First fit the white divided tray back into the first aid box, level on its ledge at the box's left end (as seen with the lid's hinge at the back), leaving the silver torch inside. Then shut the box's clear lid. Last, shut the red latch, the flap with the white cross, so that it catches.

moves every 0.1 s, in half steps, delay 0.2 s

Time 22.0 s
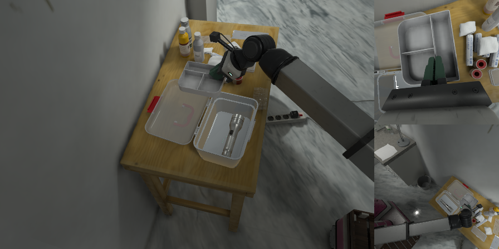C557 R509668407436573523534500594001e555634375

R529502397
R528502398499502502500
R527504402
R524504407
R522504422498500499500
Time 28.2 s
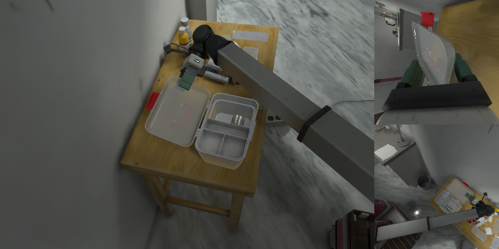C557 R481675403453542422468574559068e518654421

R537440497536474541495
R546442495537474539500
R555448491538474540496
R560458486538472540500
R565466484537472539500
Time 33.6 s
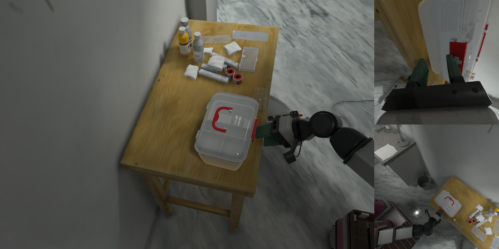C557 R543690360420557519445418513041e595661330

R531456490500498500516
R536438489500500500500
R536424489500502500514
R536414489
R536412489500500500514
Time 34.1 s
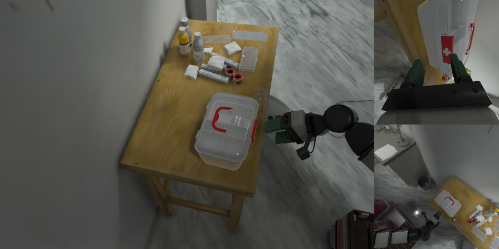C557 R551677358420557519444418513071e603650327

R536412489
R534414489499500502509
R529424490
R524440491
R513466495
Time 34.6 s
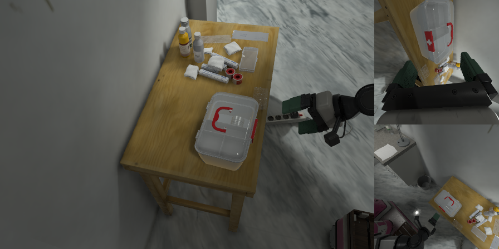C557 R559656355420557518444418514094e610633325

R504488500502500501500
hold
hold
hold
hold
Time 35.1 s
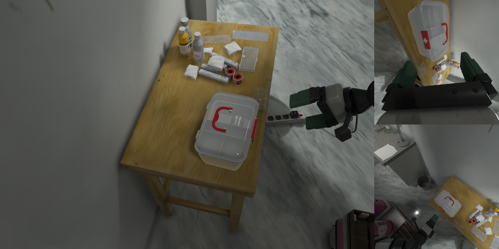C557 R562651354420557519444418513094e612627323

hold
hold
hold
hold
hold
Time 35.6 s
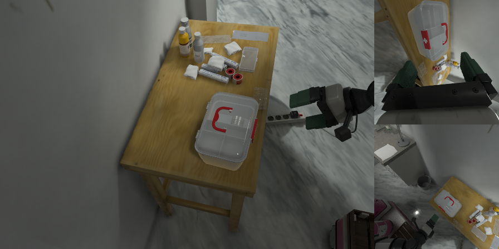C557 R562651354420557519444418513094e612627323

done
